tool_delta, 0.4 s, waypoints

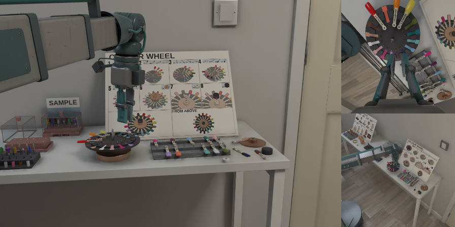R -124 209 790, -8 100 4, 44 0 90, 14. Base. Camera 323, 0 25 97, 100 1 0

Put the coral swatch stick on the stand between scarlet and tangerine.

R400554516495492591500 B500500500
